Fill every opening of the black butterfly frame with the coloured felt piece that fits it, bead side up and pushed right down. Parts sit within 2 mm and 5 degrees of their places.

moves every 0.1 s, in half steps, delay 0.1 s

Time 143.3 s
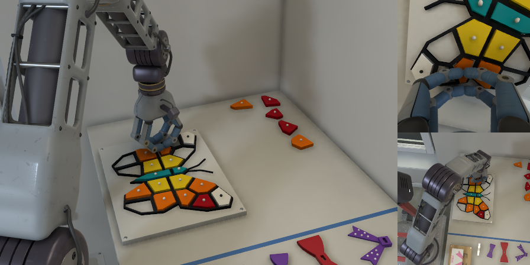C532 R472661499500600500423500436000t518492630i518507631m482506630r482494630e456537428

hold
R500502500t500502499i500497498m500497498r500503498
R500500500t500499500i500499500m500499500r500501500
R500498500i500501500m500501500r500499500
Rt500499500
Rt500499500i500502500m500501499r500499499
Rt500496500i500505500m500505500r500495500
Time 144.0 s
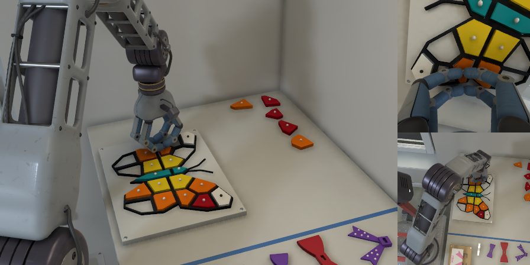C532 R472660499500600500423500436001t518491630i518508631m482508631r482493631e456537428

Rt500494500i500507500m500507500r500492500
hold
hold
hold
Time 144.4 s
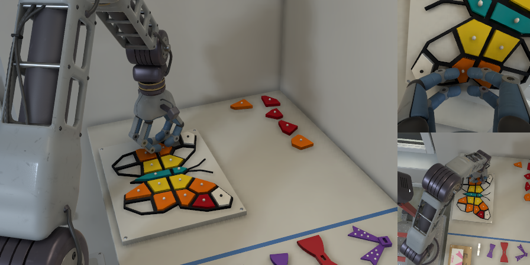C532 R472660499500600500423500436013t518485630i518515631m482514630r482486630e456537428

R506488507
R516478518
R539476545503502503500
R562486568506504507500
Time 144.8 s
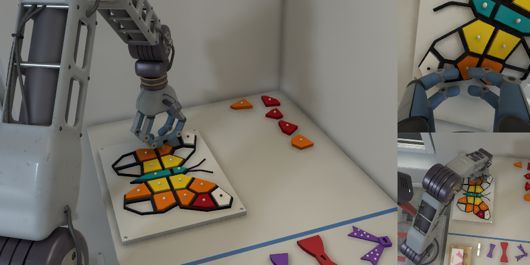C532 R474658501500600501423500436014t518485630i518515631m482514630r482485630e457537428

R576492585509508508500
R581496590513512510500
R582498592517512512500
R585498591517512512500
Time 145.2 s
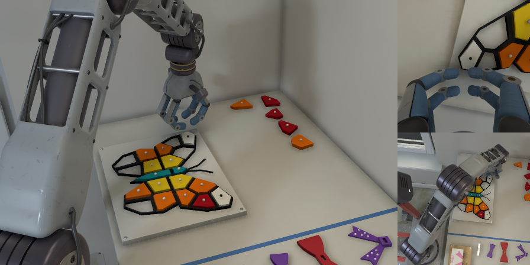C532 R489656518494600507419499441014t518485630i518515631m482515630r482485630e465545435

R582496592518512510500
R582498592518512510500
R582498592519512511500
R583500590518512510500
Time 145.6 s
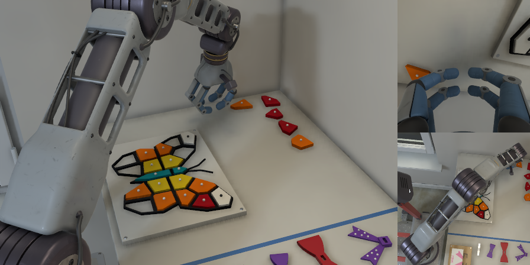C532 R505655537487597519415499448014t518485630i518515631m482515630r482485630e476558443

R576502585517510507500
R569508578513508506500
R550512556
R531516533
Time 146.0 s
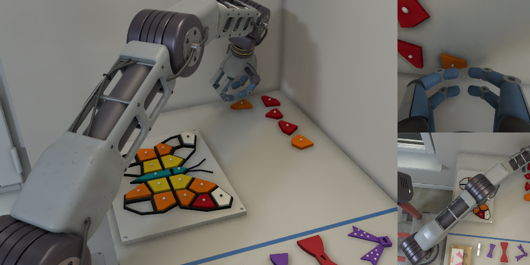C532 R520656553484594529412499453014t518485630i518515631m482515630r482485630e487578451

R511508516
hold
R499500502
R500500500
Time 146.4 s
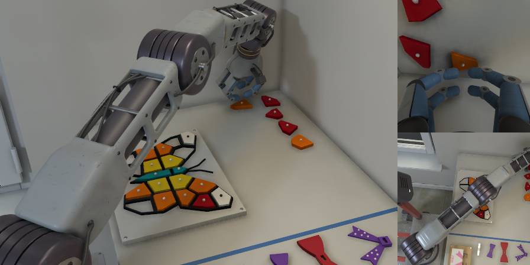C532 R522658556484594530412500453014t518485630i518515631m482515630r482485630e489588454

hold
hold
hold
R500508500t500502500i500498500m500498500r500502500
R500516500t500505500i500495500m500495500r500505500
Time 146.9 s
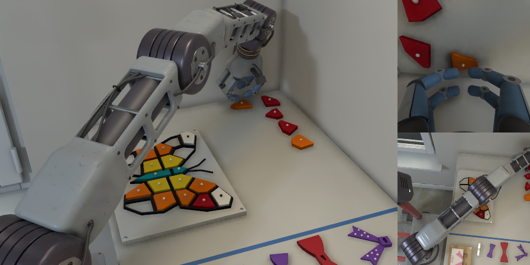C532 R522658556484594530412500453014t518485630i518515631m482515630r482485630e489588454

R500520500t500505500
R500516500t500504500i500495500m500495500r500505500
Rt500503500i500495500m500495500r500505500
R500504500t500503500i500495500m500495500r500505500
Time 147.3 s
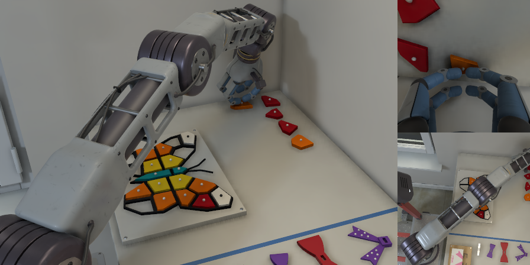C532 R522661556484594530412500453004t518490630i518510631m482510630r482490630e489589454

Rt500503500i500495500m500496500r500505500
Rt500499500i500498499m500499499r500501499
Rt500502498i500495496m500496497r500503497
Rt500503497i500494495m500495496r500505496
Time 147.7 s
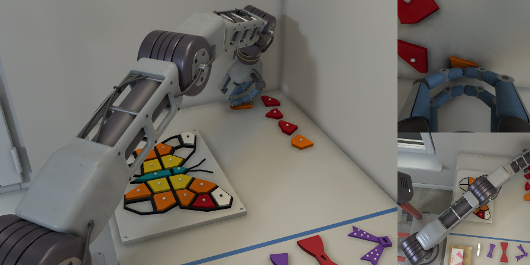C532 R522661556484594530412500453000t518491631i518508632m482507631r482493631e489589454

Ri500495496
R500492500t500504498i500494497m500495498
R500476500m500495498r500505498
R488458486501502498500
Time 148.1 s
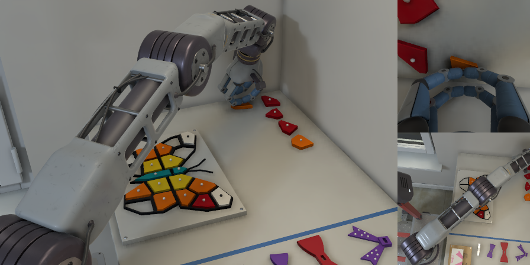C532 R522661556484594530412500453000t518491630i518507631m482506630r482494630e489589454

R468450464
R446454439500504500500
R431476422499508502500
R423492412500512500500
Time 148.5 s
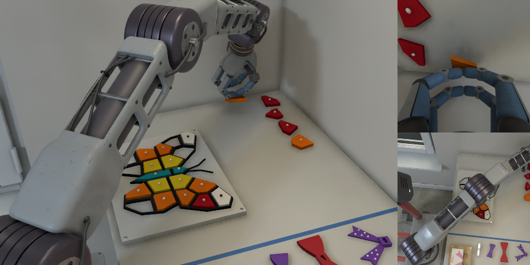C532 R517653550485594531411500455000t518491631i518507631m482506630r482494630e485572448

R417500405500514500500
R414502402497514501500
R414502402497514501500
R414502402497512501500
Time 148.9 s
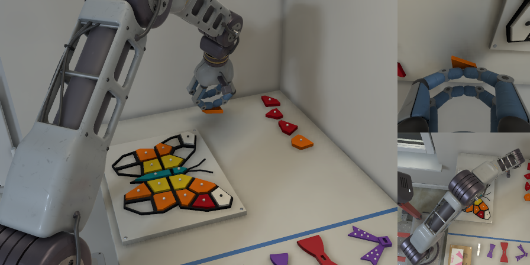C532 R499651529488594532407500464000t518491631i518507631m482506630r482494630e472544432

R414500402498512499500
R414500402498514499500
R414500402497514501500
R416502403499512502500
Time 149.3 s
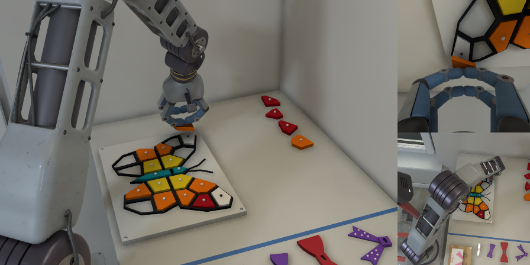C532 R483651512491594533404501472000t518491630i518507631m482506630r482494630e464534422

R416502403499512502500
R417502405500512500500
R423506412498510499500
R434512426497506501500
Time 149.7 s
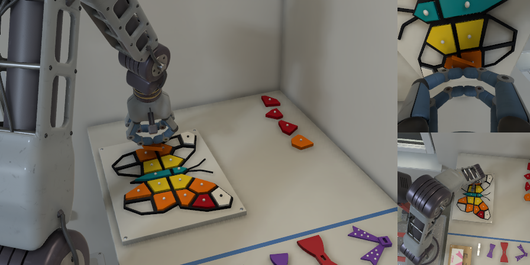C532 R467652493494594534402501481000t518492630i518507631m482506630r482494630e454525408

R456518450
R477520473
R491514490
hold
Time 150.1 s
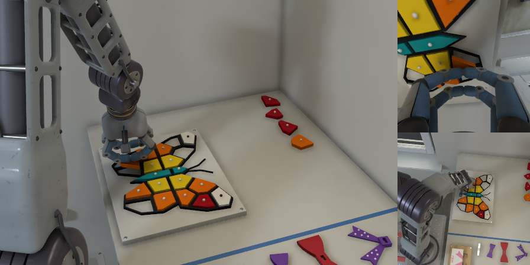C532 R457655482495594534401500484000t518492630i518507631m482506630r482494630e449522403

hold
hold
hold
R499502502
R499506502500498500500
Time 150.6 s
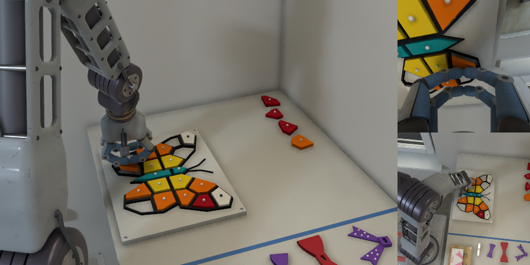C532 R457656481494594533401500484000t518492630i518507631m482506630r482494630e450522403

R500510500
R501514498
R500516500
R500514500
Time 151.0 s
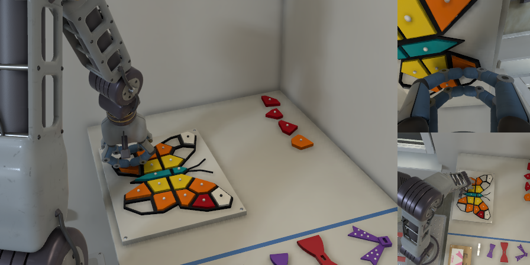C532 R457658481494594533402500483000t518492630i518507631m482506630r482494630e450523405

R500508500
hold
hold
R499500502i500495498m500496498r500504498
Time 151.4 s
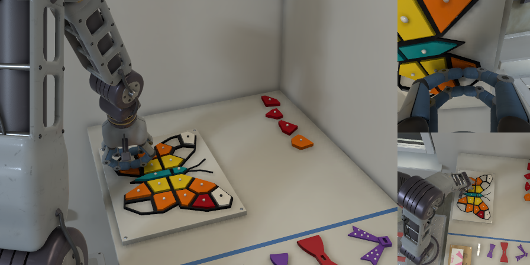C532 R457659481494594533402500483000t518491630i518507631m482506630r482494630e450524406

R499498502t500501499i500498499m500498499r500502499
Rt500499500i500501500m500501500r500499500
R500498500
R500498500t500499500i500502500m500501500r500499500
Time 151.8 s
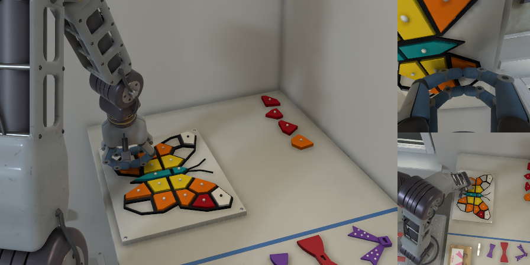C532 R456659482494594533402500483000t518491630i518507631m482507630r482493630e450524406

Rt500497500i500504500m500504500r500496500
Rt500494500i500507500m500508500r500493500
hold
Rt500497500
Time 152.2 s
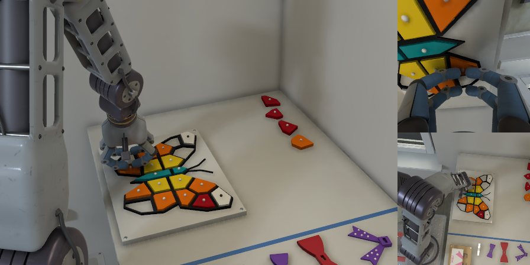C532 R457658482494594533402500483009t518487630i518512631m482512630r482488630e450523406

hold
R508490501
R522480505
R555478515498500499500
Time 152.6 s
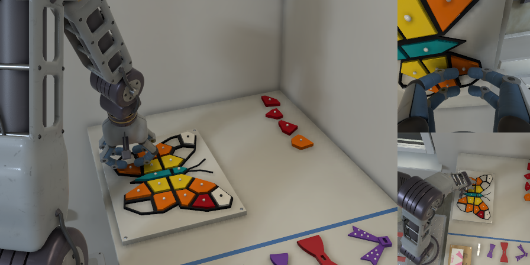C532 R458657482494594534402500483014t518485630i518515631m482515631r482485630e450523405

R588486523494500498500
R611496531492502499500
R619500532487502499500
R621504533486502498500
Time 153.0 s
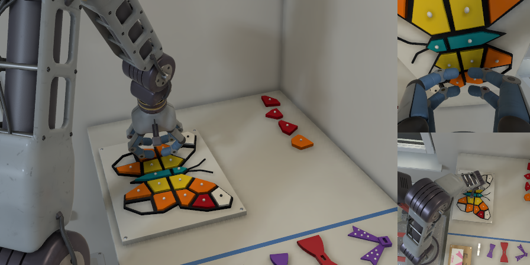C532 R478655487495596528401500483014t518485630i518515631m482515631r482485630e459526409

R621502533486502496500
R621502533486502496500
R622502531486502496500
R622504531485502495500
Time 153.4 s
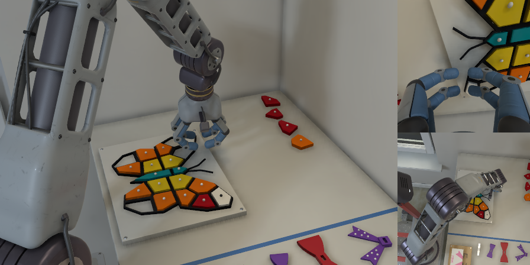C532 R500655493496598520401499484014t518485630i518515631m482515631r482485630e468531415

R619504532485502495500
R620504534486502496500
R621502533486502498500
R622502531486502498500
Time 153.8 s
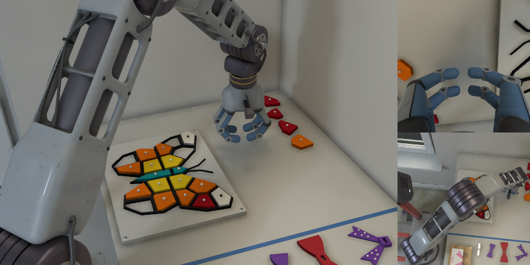C532 R524656499498600510401500485014t518485630i518515631m482515631r482485630e480542424

R619504532486502496500
R613506531491502496500
R604512527493502497500
R575516519496500498500
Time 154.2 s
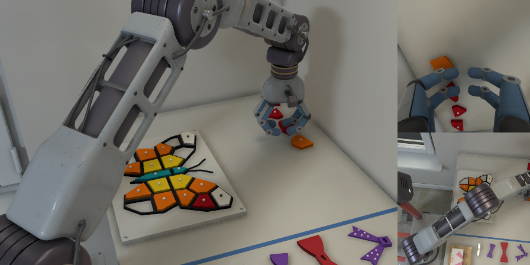C532 R548657504500600501401500487014t518485630i518515631m482515631r482485630e493558433

R545520513
R517512507
R506506502
hold
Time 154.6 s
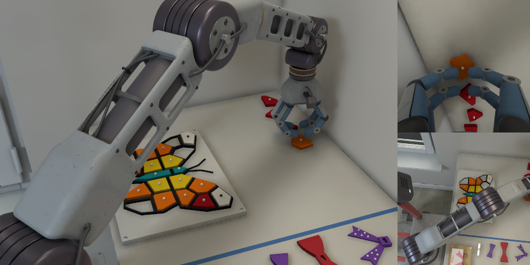C532 R556660507500600500401500487014t518485630i518515631m482515631r482485630e500568436

hold
hold
R500508500t500504500i500497500m500497500r500503500
R500516500t500506500i500495500m500495500r500505500
R500522500i500495500
